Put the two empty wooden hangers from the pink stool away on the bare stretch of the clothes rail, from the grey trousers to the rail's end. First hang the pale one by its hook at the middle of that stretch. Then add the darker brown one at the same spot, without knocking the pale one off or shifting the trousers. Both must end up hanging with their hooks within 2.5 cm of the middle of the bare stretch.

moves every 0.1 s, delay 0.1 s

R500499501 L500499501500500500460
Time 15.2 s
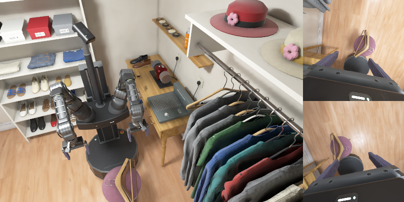C543 R382771414500600500406500467110e347698491 L475771447500600500406500467110e455698529

L498505500500500500460
L497515498501501500460
L495528496502502501500
L493539495502502501500
L493545494501502501460
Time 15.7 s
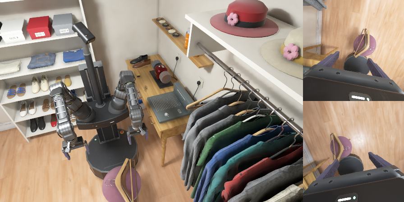C543 R382771414500600500406500467110e347698491 L474781445499600502405500469099e454699526

L492548494501502501460
L491550495501502501460
L491551495501503501460
L491551496501503501463
L491551496500502501500
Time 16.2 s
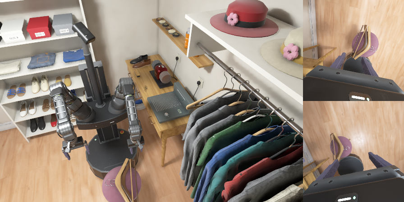C543 R382771414500600500406500467110e347698491 L469809442497600506404499473054e454706515

L490550496500502501500
L490550497500503501500
L491551498499503501500
L491551498
L490551498498502501500
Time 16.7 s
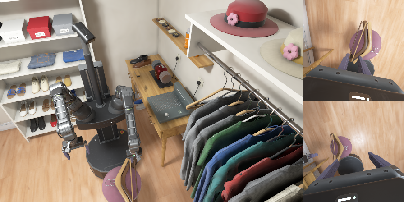C543 R382771414500600500406500467110e347698491 L465835440496600507403498478031e454718503

L490551499498503501500
L490550499498503500500
L490550499498502500500
L490551500497502501500
L490551501496502501500
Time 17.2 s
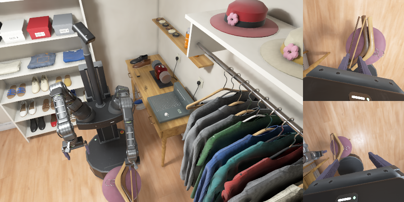C543 R382771414500600500406500467110e347698492 L459867439495600505402496482031e453735493

L489550502496502501500
L489550501496502500500
L491548501497502500500
L494545501
L496536501498501500500
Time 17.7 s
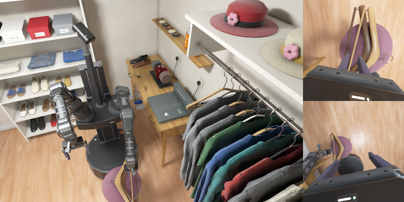C543 R382771414500600500406500467110e347698492 L453895440494600501401494486031e453755488

L498525501
L499513500499500500500
L500505500
hold
hold
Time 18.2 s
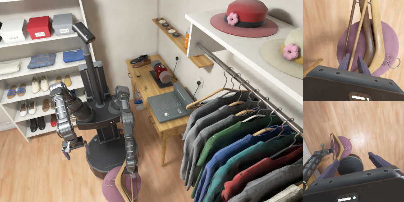C543 R382771414500600500406500467110e347698492 L452905440494600500401494487031e452766487

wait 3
L500498501
hold
hold
L500500501
L500506501
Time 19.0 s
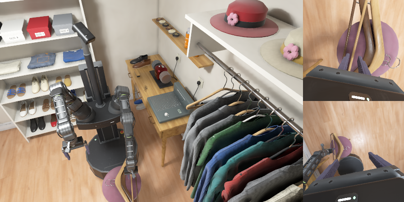C543 R382771414500600500406500467110e347698491 L452904440494600500401494487031e453766487

L499513501
L499519501
L499520501
L499517501
L499513500
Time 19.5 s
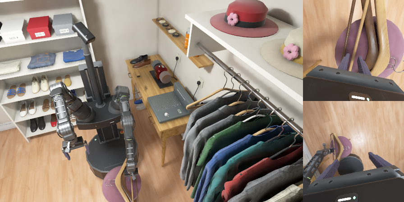C543 R382771414500600500406500467110e347698491 L452913440494600500401494487031e452774487

L499511500
L499509501
L499505501
hold
hold
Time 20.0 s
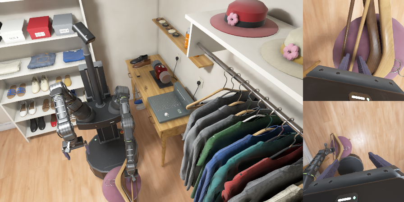C543 R382771414500600500406500467110e347698491 L451918440494600500401494487031e451780488

L500499501500500501469
hold
hold
hold
hold
hold
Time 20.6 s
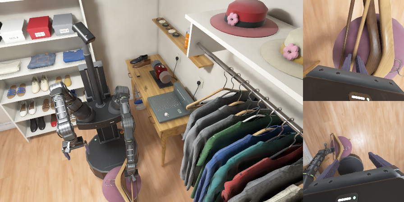C543 R382771414500600500406500467110e347698491 L451918440493600500401493487018e452781488

hold
hold
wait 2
L500490500
L500479501
L501470502500499501500
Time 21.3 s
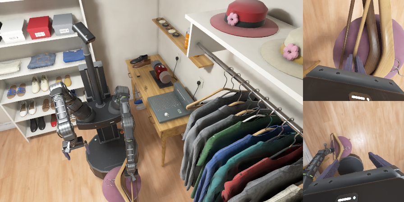C543 R382771414500600500406500467110e347698491 L452915440493600500401493487010e452779488

L503465504500498502500
L508459508500494504500
L511454514500491506500
L512451518500490507500
L512451520499489507500
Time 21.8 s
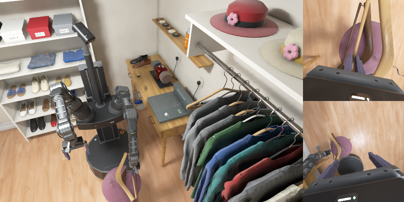C543 R382771414500600500406500467110e347698491 L455894444487599497404487477010e459757489

L512452521499488507500
L512452522499488507500
L511452522499489507500e519459531
L510452522498489506500e515460534
L510452523498488506500
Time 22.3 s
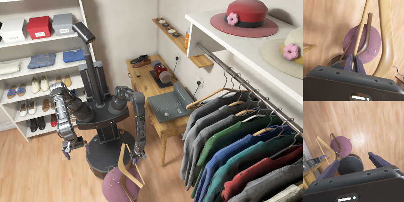C543 R382771414500600500406500467110e347698491 L462868455477597490413475457010e473731504

L511452523497488506500
L512452522496488506500
L512452521496488506500
L512452520496488506500
L513452519495488505500
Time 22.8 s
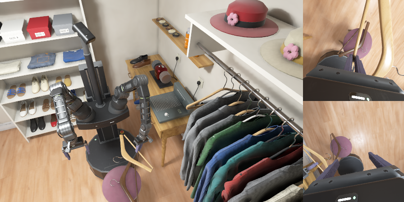C543 R382771414500600500406500467110e347698491 L468844466472594479426465442010e478710528

L514452518495489505500
L514451517494489505500
L516451515493488504500
L517450514493488504500
L518450512493489504500
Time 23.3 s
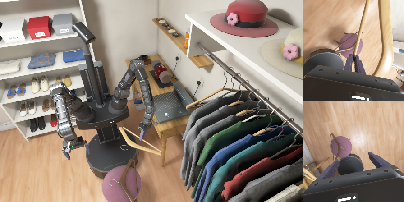C543 R382771414500600500406500467110e347698491 L476817476471588462445452432010e471697556

L520450510492489504500
L522451508491489503500
L523451507491489503500
L523450506491489503500
L524450504490489502500
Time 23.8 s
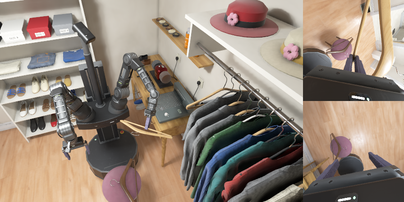C543 R382771414500600500406500467110e347698491 L489787481477578441465437431010e458692575

L525451502490490502500
L526451501490490502500
L528451500489490501500
L528451499489490501500
L528451497489490501500
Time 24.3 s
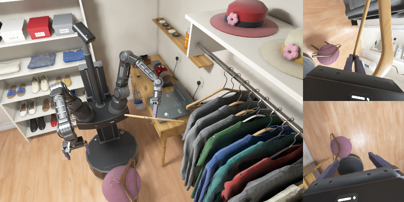C543 R382771414500600500406500467110e347698491 L504760482488564424481423439010e450692584

L529451497488490500500
L529451496488491500500
L529452496488491500500
L530452495488490500500
L531451495488490500500
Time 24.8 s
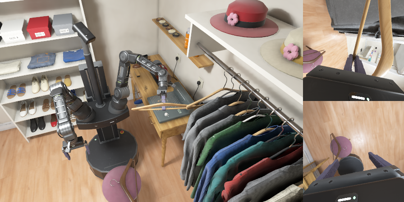C543 R382771414500600500406500467110e347698491 L519736479500549413491413452010e449693586

L530452495488491499500
L530452496488491499500
L530451496488491499500
L530451497488491499500
L530452498488491499500
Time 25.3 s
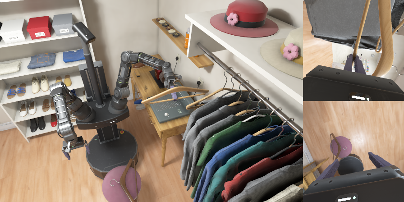C543 R382771414500600500406500467110e347698491 L539707476518527405498404472010e453693583

L530451499487491499500
L528450499487491499500
L528452501488491499500
L531464506491493499500
L534478510493495499500
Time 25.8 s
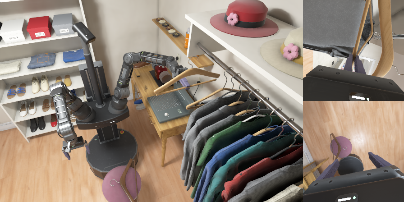C543 R382771414500600500406500467110e347698491 L555682475533506406501400494010e458693578

L528492510
L519500508
L508501504
L501499502
hold
